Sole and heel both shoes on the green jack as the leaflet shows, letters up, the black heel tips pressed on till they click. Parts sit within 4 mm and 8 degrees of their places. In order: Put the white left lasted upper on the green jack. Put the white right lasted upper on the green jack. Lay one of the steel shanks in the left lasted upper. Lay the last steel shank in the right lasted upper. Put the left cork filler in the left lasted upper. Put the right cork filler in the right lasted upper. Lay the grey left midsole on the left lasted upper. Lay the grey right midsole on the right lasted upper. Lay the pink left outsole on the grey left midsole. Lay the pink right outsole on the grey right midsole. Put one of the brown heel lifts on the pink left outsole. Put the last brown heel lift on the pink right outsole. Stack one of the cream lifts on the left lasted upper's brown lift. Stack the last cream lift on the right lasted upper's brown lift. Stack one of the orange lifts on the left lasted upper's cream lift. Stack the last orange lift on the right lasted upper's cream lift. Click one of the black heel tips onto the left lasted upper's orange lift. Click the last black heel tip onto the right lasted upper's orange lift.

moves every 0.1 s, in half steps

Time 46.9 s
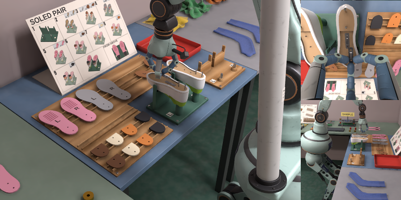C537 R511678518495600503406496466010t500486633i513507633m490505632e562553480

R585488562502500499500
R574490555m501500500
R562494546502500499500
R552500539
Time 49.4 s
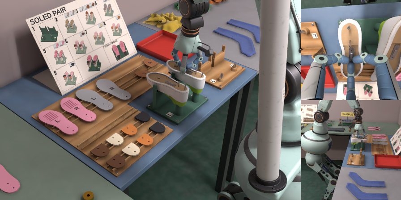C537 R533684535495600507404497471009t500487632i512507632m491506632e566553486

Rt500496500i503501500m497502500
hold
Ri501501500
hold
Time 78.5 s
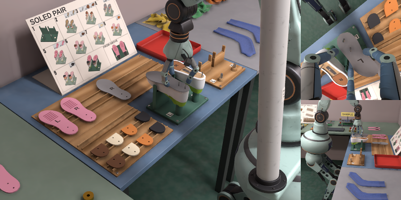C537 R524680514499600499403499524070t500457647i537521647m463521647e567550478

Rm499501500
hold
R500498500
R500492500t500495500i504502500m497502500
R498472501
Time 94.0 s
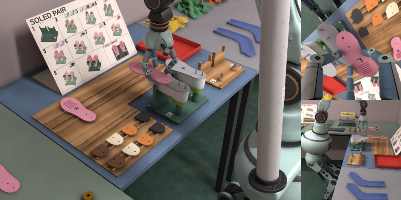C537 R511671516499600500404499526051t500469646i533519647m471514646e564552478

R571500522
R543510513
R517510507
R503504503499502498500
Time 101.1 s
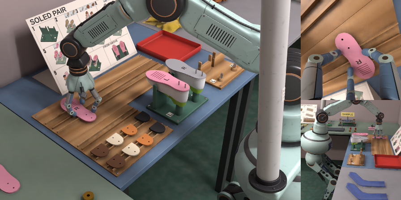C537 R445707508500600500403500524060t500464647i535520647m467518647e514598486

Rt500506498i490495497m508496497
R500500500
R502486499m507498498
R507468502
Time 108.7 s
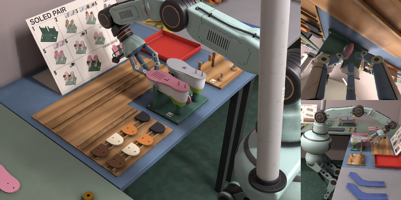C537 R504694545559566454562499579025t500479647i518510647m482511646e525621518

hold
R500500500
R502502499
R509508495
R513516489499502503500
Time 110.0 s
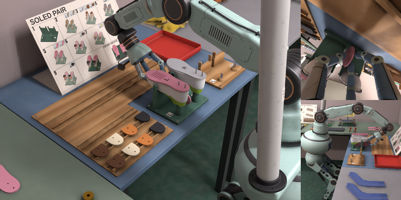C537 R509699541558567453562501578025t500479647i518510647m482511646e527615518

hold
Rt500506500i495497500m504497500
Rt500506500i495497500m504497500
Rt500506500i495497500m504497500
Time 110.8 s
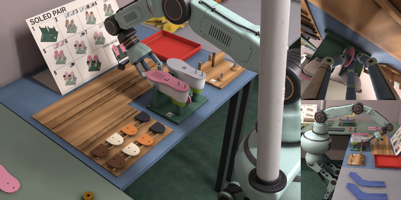C537 R509699541558567453562501578006t500488647i509506647m491506648e527615518

Rm506496499
Rt500506497i493495496m506496496
Rt500514493i482489489m514491490
Rt500521488i475485482m522487482
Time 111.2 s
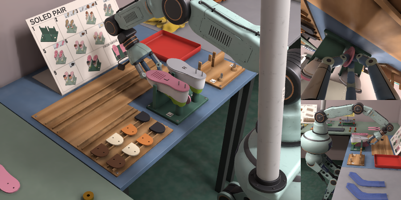C537 R509700541558567453562501578001t500489647i506504646m494504646e527615518

Rt500522486i476485481m523486480
Rm523486481
Rt500521487i478485482
Rm522485481
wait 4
R498500501
hold
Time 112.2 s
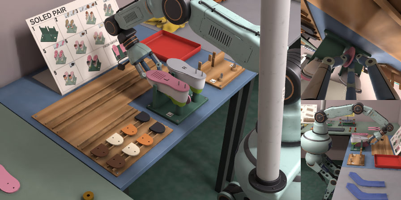C537 R509699541558567453562501578000t500490646i505504645m495504646e527615518

hold
hold
R492486503501504504500
R487474505504508505500i479484482m522484481
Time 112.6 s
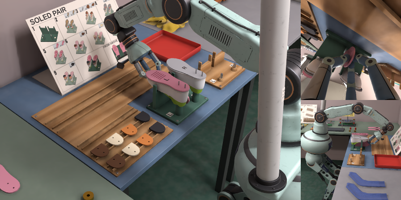C537 R507698542556568453564501577000t500490646i505504645m495504646e527615518

R484468508507506508500
R482468510508502510500
R481470513510502511500
R480472515510500511500
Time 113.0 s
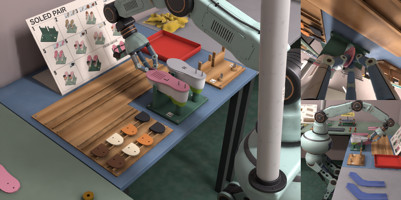C537 R503691544550575456566501576000t500490646i506504645m495504646e528609517

R481474517511500513500
R479474518512500515500
R479476520513500514500
R476474521514500516500i480484483m521483482
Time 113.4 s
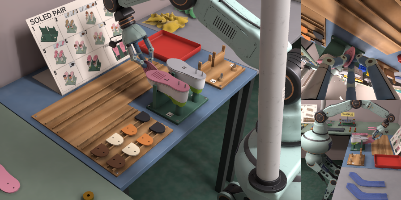C537 R498686549541584464565501576000t500490646i506504645m495504646e530602515

R474474522515500518500
R471472527517500519500
R470470529517500519500
R466470531519500519500
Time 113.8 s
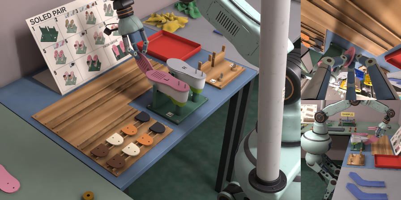C537 R492680555529592475565501576000t500490646i506504645m494504646e532596513

R460470533520500521500
R456472532517500524500
R458486521501500527500
R465502508486502528500
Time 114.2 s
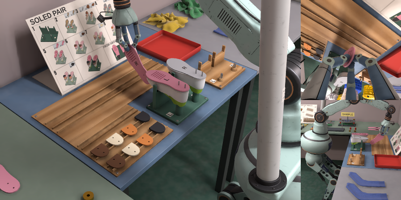C537 R483676560514597481565505576000t500490646i506504645m494504646e534593512

R473510501479504526500
R478510497477504527500
R481510494476504529500i481483484m520483482
R482514491476504529500
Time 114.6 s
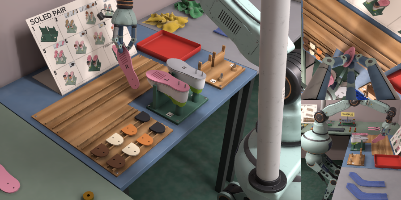C537 R477678559491593464563533570000t500490646i506504645m494504646e536596517

R482516491476504529500
R481516488476506529500
R482518485476506529500
R481518483476504529500i476486481m524486480
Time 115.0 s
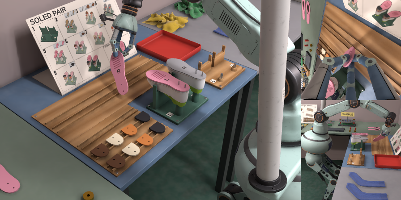C537 R472682556471581450556557560000t500490646i506504645m494504646e539600521

R481520483476504529500
R481524483478504529500
R481526481478504529500
R481528481477504527500
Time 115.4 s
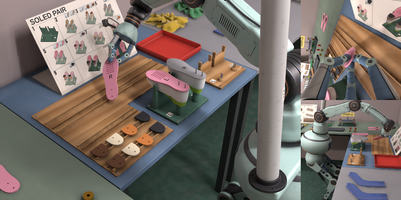C537 R467686551454564439543576548000t500490646i505504645m495504646e540606525

R481528481477504525500
R483530481479504524500
R485526482484504520500
R488520485487502517500
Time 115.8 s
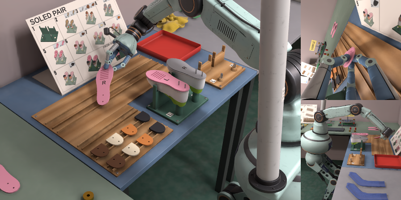C537 R463691547443547432531588536000t500490646i505504645m495504646e539614528

R493510492
hold
hold
hold
R500506500
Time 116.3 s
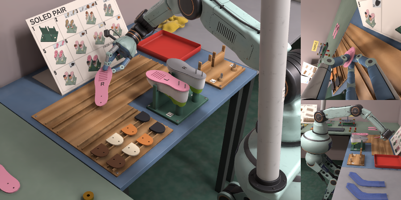C537 R462692547442544431528590534000t500490646i505504645m495504646e539617529

R500512500
R500516500
R502518499
R503522503
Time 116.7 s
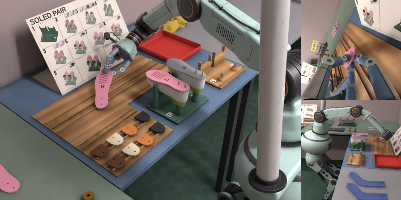C537 R463696547442544431529590534000t500490646i505504645m495504646e539619529

R507524508t500516491i482489486m518489486
R508528510t500505497i493496496m507496496
R507528508t500499500i501500500m499501500
R506528506t500497500i503501500m498501500
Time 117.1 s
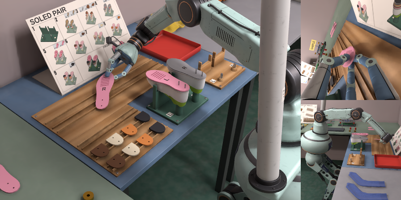C537 R464701548442544431528590534002t500489646i506505646m493505646e539625531

R506528504t500495500i504502500m496502500
R503522503t500495500i507502500m494502500
R501516504t500495500i507502500m494502500
R501510502t500499500i504501501
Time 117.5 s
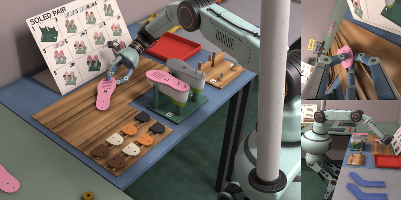C537 R465706549442544431528590534014t500483646i512507646m488507646e539629532

R500506500t500495500i506503501m493503500
R503502503t500494500i507504500m492504500
R506500506t500494500i506504500m491505501
R510498509m492506501
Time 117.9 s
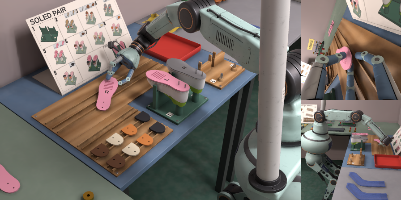C537 R465707550442544431529590534025t500478646i518510646m483508645e540630532

R513498514m494506501
R517498519m496506501
R519498523i501500500
R519496523
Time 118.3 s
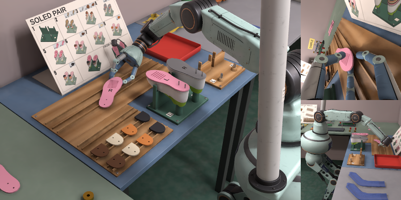C537 R468706553442544431529590534033t500476646i520512646m476512646e542631534

R518496521m501503500
R512498515m501502500
Rm502499500
R500500500m503498500
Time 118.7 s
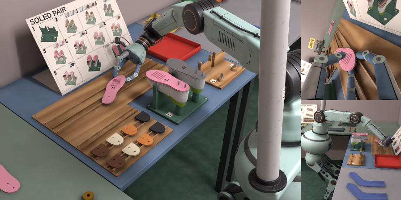C537 R471706557442544431529590534034t500476646i521512646m477515647e544633535

Rm503498500
Rt500497500i502501500m500499500
R498498501508500493500
R497496503518500485500t500495500i504502500m496501500
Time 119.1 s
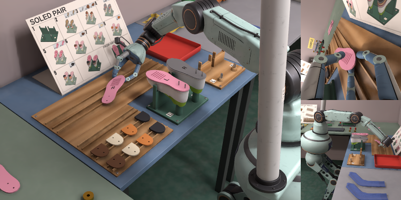C537 R471706557443547432530588536035t500474646i522513646m478513647e543631535

R494494502524500479500
R494496500526500476500t500496500i505503500m495502499
R491496499528500476500t500497500i503502500
R492496501529500475500t500495500i504503500m496502500
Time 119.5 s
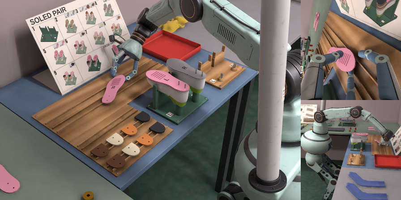C537 R470705558452567443544574551045t500469646i526515646m473515646e540618530

R492494501528500478500m497502500
R494496502526500478500t500495500i504502500m496503500
R495498504526500478500m497502500
R498498505524500479500t500496500i505502500m496503500
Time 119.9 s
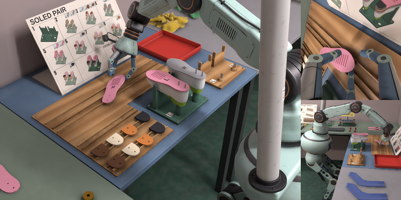C537 R469705559464584458554555564055t500464646i530517646m469518646e537609525

R501498508521500482500t500497500
R502500512516500486500t500495500i505503500m495502500
R505500515511500490500
R508498518508500493500t500495500i504503500m495502500
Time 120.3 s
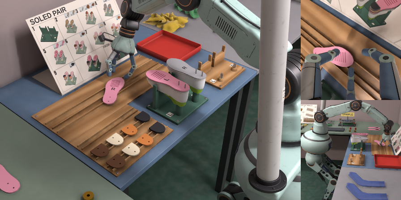C537 R470705561473591469559541570063t500460646i535520647m466520646e535606522

R511498520505500496500m497502500
R511498520t500496500i504502500m497502500
R510496518
R507492514i502501500m498501500
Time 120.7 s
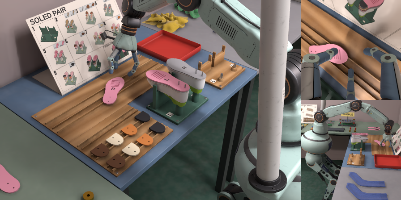C537 R472705566476593471560538571073t500455646i539522646m462522646e536607523

R505494509
hold
hold
hold
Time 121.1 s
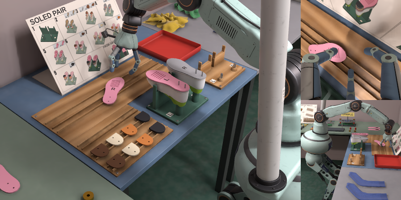C537 R473704567476593471560538571075t500454646i539523646m461522646e536607523

R499498490506492500500t500497500i503502500m497502500
R497496478511482501500
R495494468515474499500
R495494466516468499500
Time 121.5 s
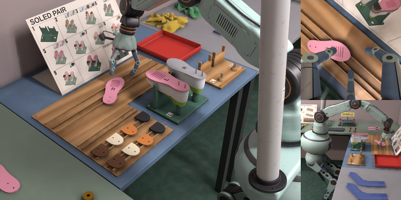C537 R473703562480595476548531582080t500452646i542524646m458524646e535602520

R496494463518466498500
R495496461516466499500
R495494461516466497500
R496496463516466497500
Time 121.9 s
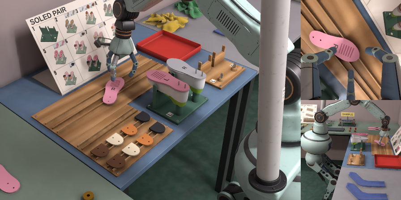C537 R472702554486598484526519595081t500452646i542524646m458524646e533595513

R495496461515464495500
R495496461515464495500
R495498461515466495500
R493498462513464494500
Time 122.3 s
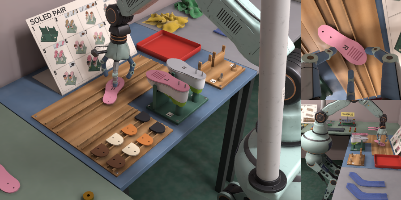C537 R471702546493599492500508600081t500452646i542524646m458524646e531590507

R493498462512464492500
R496498463512466492500
R497498467510472492500
R496498476507478496500
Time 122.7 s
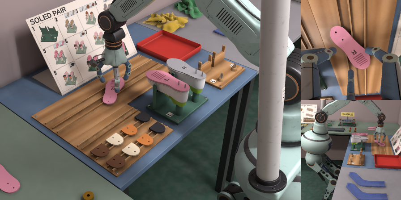C537 R470701539499600499477501597081t500452646i542524646m458524646e529587501

R498500488503488497500
hold
R500500500500500500500
hold
R500502500
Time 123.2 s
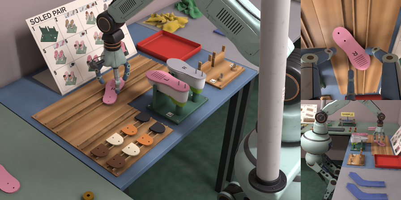C537 R470701538500600500473500596081t500452646i542524646m458524646e528586499

R500516500
R500528500
R502530499
R503526501
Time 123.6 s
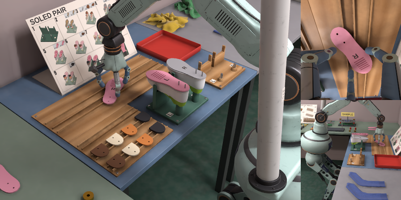C537 R470706538500600500473500596081t500452646i542524646m458524646e527589500

R501516502
hold
hold
Rt500506500i495497500m505497500
Rt500512500i490494500m510494500
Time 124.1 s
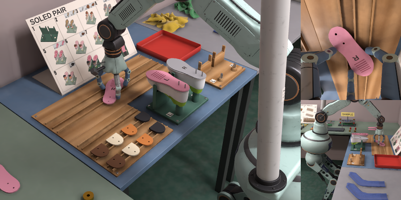C537 R470708538500600500473500596079t500452646i542524646m459524646e526590501

Rt500512500i490494500m510494500
Rt500504500i499500500m504498500
Rt500504499i493496499m506497499
Rt500506498i490494498m509496498
Rt500506499
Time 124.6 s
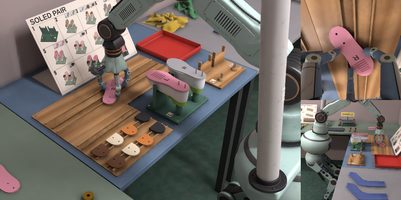C537 R470708538500600500473500596066t500461646i537521647m464519646e527590501

hold
hold
R502480499
R506458500500498500500
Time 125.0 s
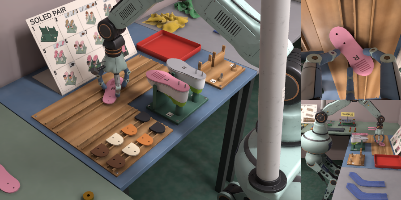C537 R470707538500600500473500596063t500461646i537521646m466517646e527589500

R519438500500488500500
R532428500500476500500
R540424501500468500500
R547424501499466498500
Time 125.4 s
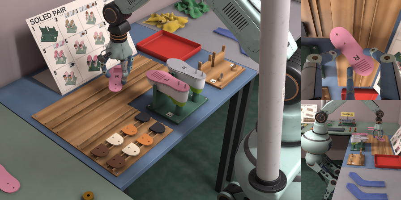C537 R475693538499600501462499592062t500462646i537522647m467516646e535577497

R551432501499466498500
R556440502499466498500
R556454502500470500500
R556464502500472500500
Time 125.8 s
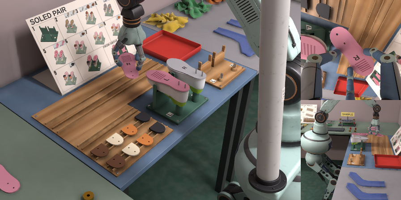C537 R488678538499600500437499578062t500462646i537522647m467516646e545566493

R566474501499472498500
R579478502499468498500
R585482502500466500500
R590484503500464500500
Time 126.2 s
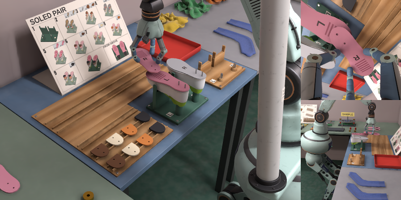C537 R502674538499600500423499563062t500462646i537522647m467516646e556559490

R587488502499464498500
R585488502499464498500
R583490501500466500500
R577496501500470500500
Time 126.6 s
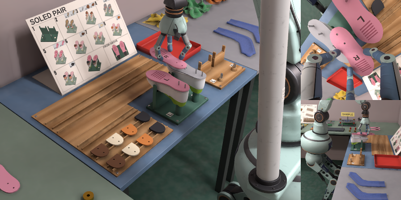C537 R523671539498600500407498538062t500462646i537522647m467516646e566553485

R556504502499480498500
R530512502
R513510500
R504504501
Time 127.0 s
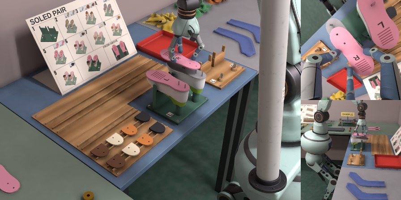C537 R532672539498600499404498529062t500462646i537522647m467516646e568552484

hold
R500500500
hold
hold
R507502496
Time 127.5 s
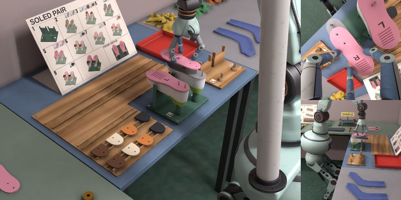C537 R532672539498600499405499530062t500462646i537522647m467516646e568552485

R514502491
R515502488
R515502488501500502500
R515504488
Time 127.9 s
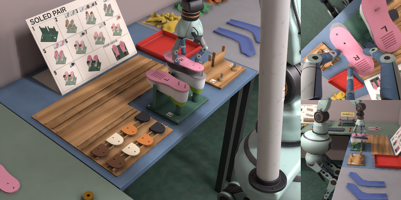C537 R535673537498600499405498530062t500462646i537522647m467516646e570551483

R516504490
R511504494
R504504499
R500508500
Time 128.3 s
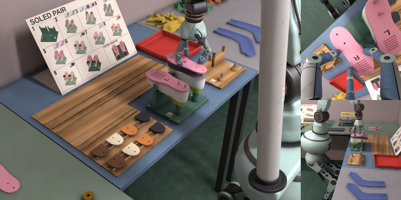C537 R537674535498600499405498530062t500462646i537522647m467516646e571551482

R500510500
R500506500
hold
hold
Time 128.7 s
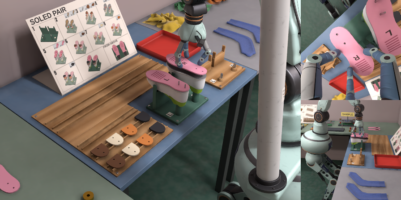C537 R537675535498600499405498530062t500462646i537522647m467516646e570551483

R500508500
R500514500
R500518500
R500518500
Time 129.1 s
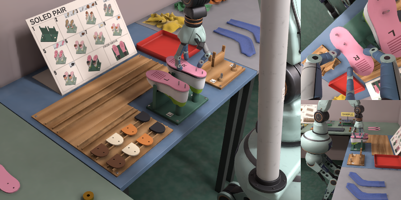C537 R537678536498600499405498530062t500462646i537522647m467516646e569552484

Rt500500499i494496499m501502500
Rt500494500i501500500m495506501
Rt500490500i505502500m491508501
Rt500489501i506503500m490509501
